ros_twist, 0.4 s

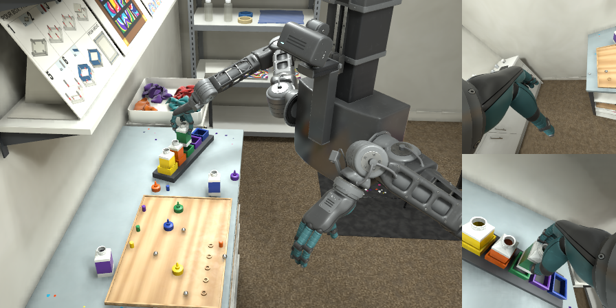R 226 -643 137, 0 -1 -100, 51 -86 0, 41, tips 15 19 124, 23 74 125, 6 74 125, -10 42 56. L 451 339 378, 1 0 -100, -100 0 -1, 96, tips 15 12 123, 21 -106 124, 4 -106 125, -13 -107 122. Base. Camera 1042 849 1103, -49 -69 -54, -81 58 0

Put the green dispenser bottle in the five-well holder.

right_twist: {linear: {x: 0.000, y: 0.000, z: -0.062}, angular: {x: -0.02, y: 0.00, z: -0.02}}
right_gripper: {position: 0.026}
right_thumb: {thumb_x: 0.004, thumb_y: 0.000, thumb_z: 0.000}
right_index: {index_x: 0.000, index_y: 0.000, index_z: 0.000}
right_middle: {middle_x: 0.000, middle_y: 0.000, middle_z: 0.000}
right_ring: {ring_x: 0.000, ring_y: 0.002, ring_z: 0.000}
left_twist: {linear: {x: 0.000, y: 0.000, z: 0.000}, angular: {x: 0.00, y: 0.00, z: 0.00}}
left_gripper: {position: 0.096}
left_thumb: {thumb_x: 0.000, thumb_y: 0.000, thumb_z: 0.000}
left_index: {index_x: 0.000, index_y: 0.000, index_z: 0.000}
left_middle: {middle_x: 0.000, middle_y: 0.000, middle_z: 0.000}
left_ring: {ring_x: 0.000, ring_y: 0.000, ring_z: 0.000}
cmd_vel: {linear: {x: 0.000, y: 0.000}, angular: {z: 0.000}}
